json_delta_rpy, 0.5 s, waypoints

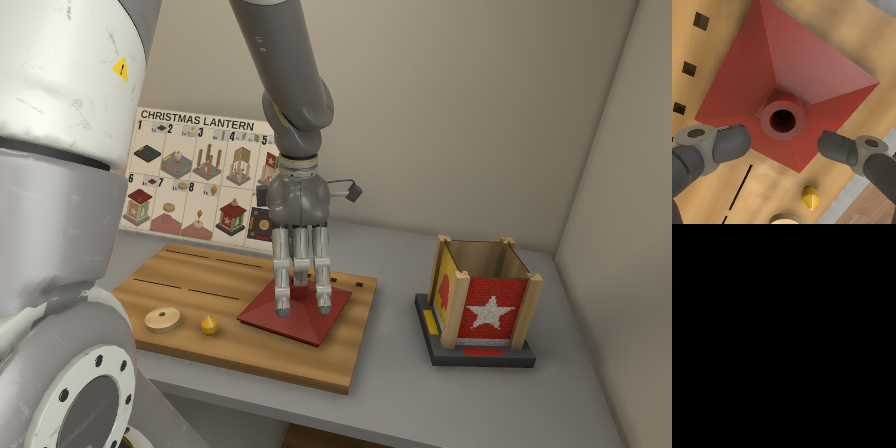R 506 244 113, 0 0 -100, -63 -77 0, 49, tips 0 -37 161, 30 124 158, 0 35 162, -30 121 160. Camera 61 -220 537, 67 58 -46, 67 -74 5

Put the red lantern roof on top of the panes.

{"arm": {"position": {"x": -0.4, "y": -0.7, "z": -42.5}, "grip": 0.34, "thumb": {"thumb_x": 0.0, "thumb_y": -1.2, "thumb_z": -1.0}, "index": {"index_x": 0.0, "index_y": 1.8, "index_z": -1.1}, "middle": {"middle_x": 0.0, "middle_y": 0.8, "middle_z": 0.3}, "ring": {"ring_x": 0.0, "ring_y": 3.9, "ring_z": -4.5}}}
